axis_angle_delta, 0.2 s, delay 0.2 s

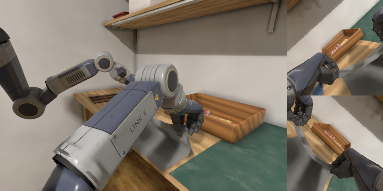R 548 -113 844, 23 6 -97, 95 20 24, 0, tips 15 35 126, 22 49 125, 4 51 126, -13 47 122, -28 49 109. L 566 100 869, 24 -5 -97, -95 21 -24, 0, tips 16 -41 122, 21 -54 124, 4 -54 124, -13 -51 122, -27 -53 109. Base. Camera 198 -392 1070, 56 78 -27, 81 -58 1

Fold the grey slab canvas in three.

right position: -1.4 0.0 -0.5; rotation: 0.14 -0.99 0.00 1.6; thumb: 0.1 2.1 -0.7; index: -0.2 -0.8 -0.4; middle: 0.0 -0.6 -0.3; ring: 0.0 0.0 0.0; little: 0.0 0.1 0.0
left position: -1.7 0.0 -0.6; rotation: -0.22 -0.98 0.02 1.9; thumb: 0.1 -0.5 -0.2; index: 0.0 0.5 -0.2; middle: 0.0 0.1 0.0; ring: 0.0 0.0 0.0; little: 0.0 0.0 0.0
